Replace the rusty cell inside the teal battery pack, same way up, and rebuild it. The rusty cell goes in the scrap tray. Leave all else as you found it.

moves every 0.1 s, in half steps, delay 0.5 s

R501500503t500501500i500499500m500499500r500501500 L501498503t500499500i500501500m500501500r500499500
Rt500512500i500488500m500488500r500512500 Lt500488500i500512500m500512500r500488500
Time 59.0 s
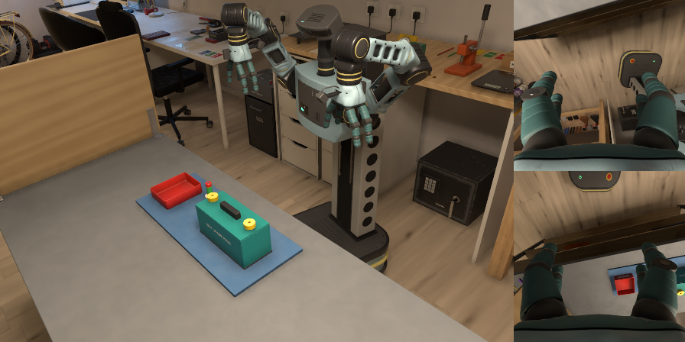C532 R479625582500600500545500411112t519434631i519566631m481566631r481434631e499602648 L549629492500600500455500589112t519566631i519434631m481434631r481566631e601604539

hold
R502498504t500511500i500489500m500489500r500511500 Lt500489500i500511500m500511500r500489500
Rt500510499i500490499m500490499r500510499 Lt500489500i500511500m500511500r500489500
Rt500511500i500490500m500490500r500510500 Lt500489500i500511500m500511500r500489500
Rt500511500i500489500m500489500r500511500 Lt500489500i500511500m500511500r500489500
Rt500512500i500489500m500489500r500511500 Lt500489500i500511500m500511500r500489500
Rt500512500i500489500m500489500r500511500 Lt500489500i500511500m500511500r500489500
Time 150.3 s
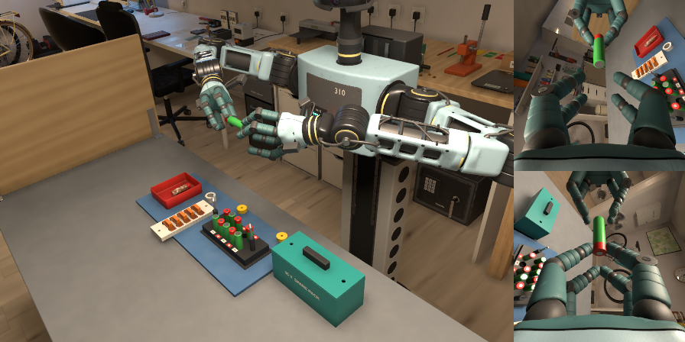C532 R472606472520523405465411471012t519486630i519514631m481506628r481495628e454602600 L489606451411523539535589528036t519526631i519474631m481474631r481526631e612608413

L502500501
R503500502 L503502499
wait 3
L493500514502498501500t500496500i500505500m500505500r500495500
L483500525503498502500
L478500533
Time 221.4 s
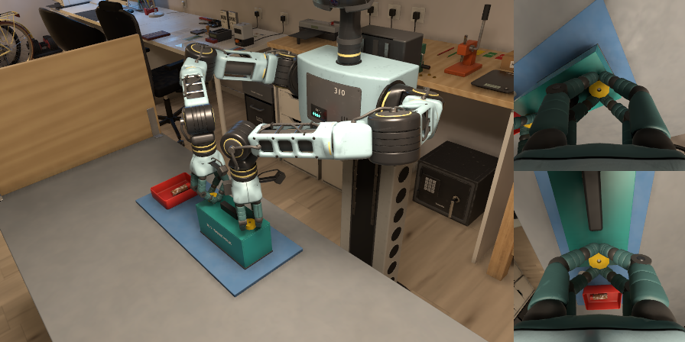C532 R459659473500600500414500449000t519494629i519506629m481506629r481494629e452594549 L484659443500600500507500400000t519507630i519491631m481493631r481508631e557596420

Rt499510496i500489495m500483492
Rm500483491
hold
Rm500484492r500511495
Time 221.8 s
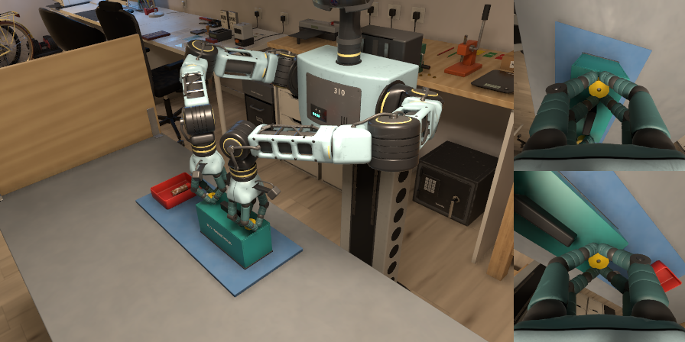C532 R459659473500600500403500525000t519492629i519504628m481506629r481494628e453591548 L484659443500600500434500425001t519507630i519490631m481494630r481509632e557598419

R502502501500498500500t500505498i500495497m500492496r500505497 L503502499500496500500t499503501i500501500m500495502r500498499
R502502501500490500500t500501500i500500499m500499500r500500499 L503502499500490500500t499510501i500495500m500489502r500505499
R502502501500486500500t500498500i500502500m500502500r500498500 L503504499500486500500t499516501i500488500m500482502r500513499
R502504501t500496500i500504500m500504500r500496500 Lt499517501i500486500m500480502r500515500
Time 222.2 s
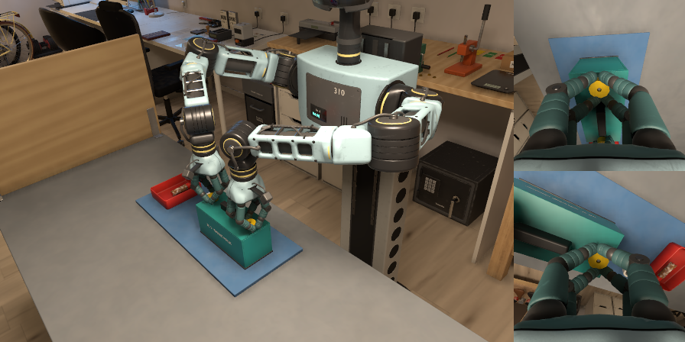C532 R459659473500600500411500545000t519492630i519503629m481507630r481495628e454590548 L484659443500600500419500441001t520506630i519489631m481495629r481510632e557598419

R502488501t500489500i500514501m500513500r500488501 L504488501m500481501r500512499
R502462501t499482500i500522502m500519500r500480502 L503460502m500491500r500507500
R505432513t499487501i500526503m500516501r500476503 L513430506m500497500
R515408534t500494501i500517502m500508501 L535408512r500501500e526460498
R528404565i500505501r500495501 L566402520m500501500e550456490
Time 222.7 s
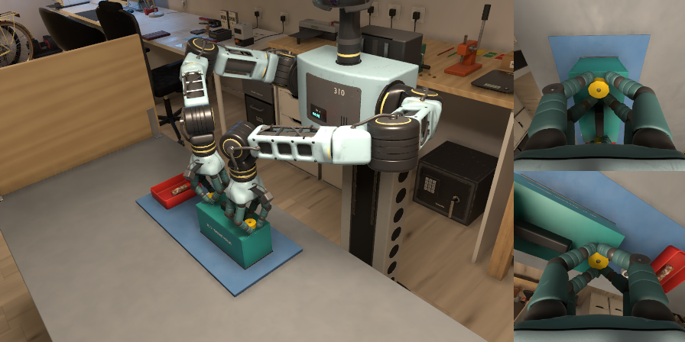C532 R459659473500600500408500540000t519490630i519505628m481508630r481493628e454590548 L484660443500600500422500437018t519517631i519483632m481486631r481516631e557598419

R542410596t500501500i500498500r500502500e501456588 L599410528e572460483
R547424609i500496500r500504500 L614424531e583470481
R545436608 L612436530e581476484
R536454582 L586454522
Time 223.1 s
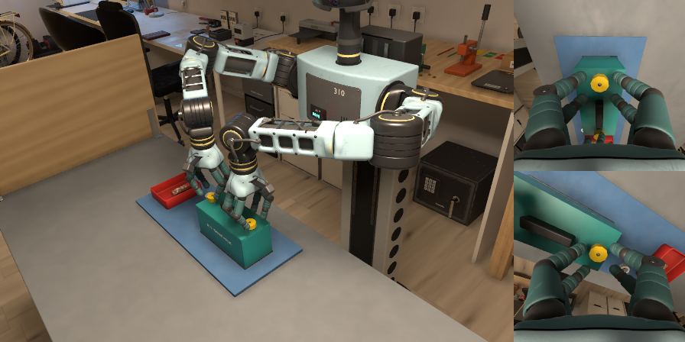C532 R459653473500600500408500539034t518475631i519525631m481525631r481475630e454588549 L485653443500600500423500436034t519525631i519475632m481474631r481525631e558596419

R520474549 L552474513
R508490520 L521490505
hold
hold
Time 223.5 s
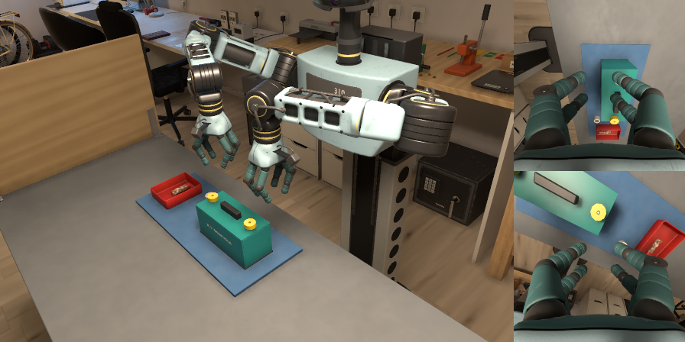C532 R465638488499600499408500539035t519475631i519526631m481525631r481474631e454581563 L501638447499600500423499436034t519525631i519475632m481475631r481525631e569589416

hold
hold
hold
hold
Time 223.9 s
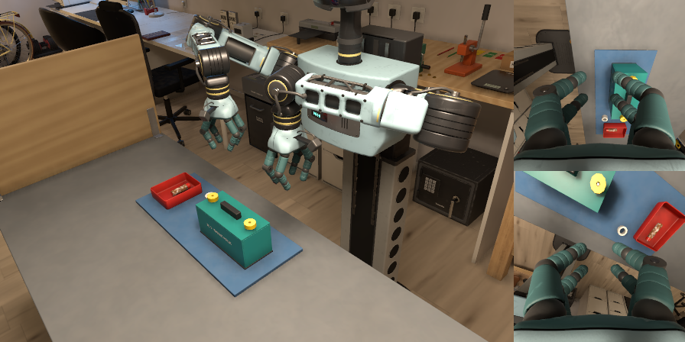C532 R469633497500600499408500539034t519475631i519525631m481525631r481474631e455580572 L509633449500600500423500436034t519525631i519475632m481475631r481525631e577587415

hold
hold
hold
hold
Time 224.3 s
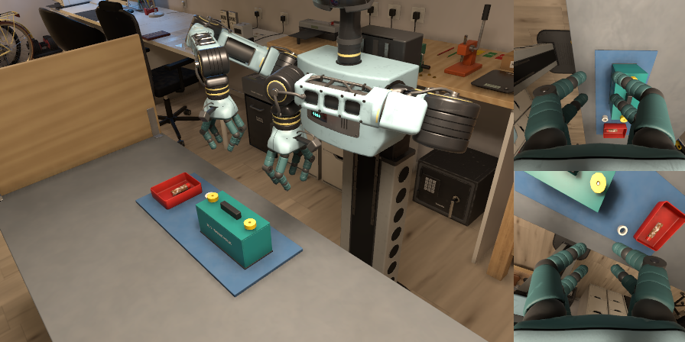C532 R469633497500600500408500539033t519475631i519525631m481525631r481474631e455580572 L509633449500600500423500436034t519525631i519475632m481475631r481525631e577587415

hold
hold
hold
hold
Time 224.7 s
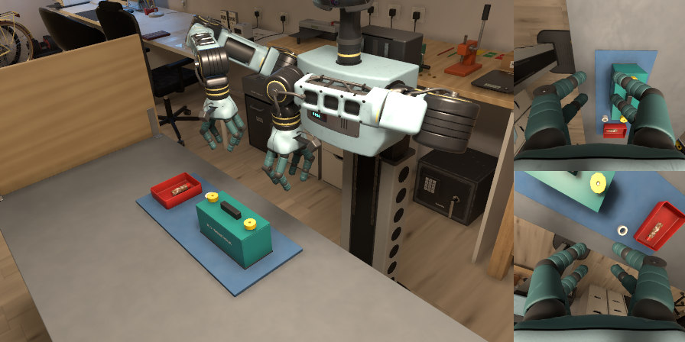C532 R469633497500600500408500539033t519475631i519525631m481525631r481474631e455580572 L509633449500600500423500436034t519525631i519475632m481475631r481525631e577587415

hold
hold
hold
hold
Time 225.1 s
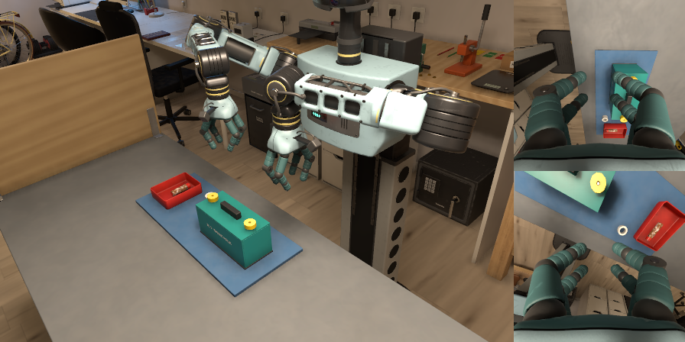C532 R469633497500600500408500539033t519475631i519525631m481525631r481474631e455580572 L509633449500600500423500436034t519525631i519475632m481475631r481525631e577587415

hold
hold
hold
hold
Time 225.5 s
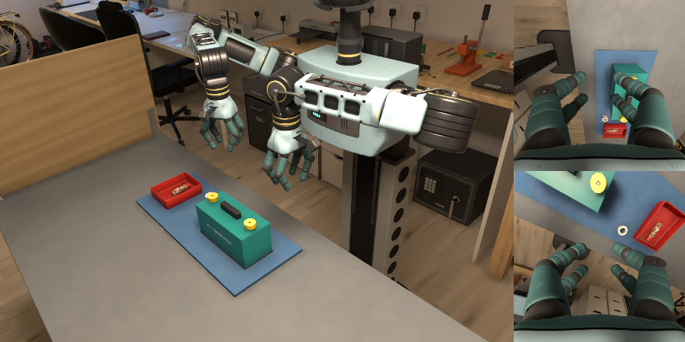C532 R469633497500600500408500539033t519475631i519525631m481525631r481474631e455580572 L509633449500600500423500436034t519525631i519475632m481475631r481525631e577587415

done
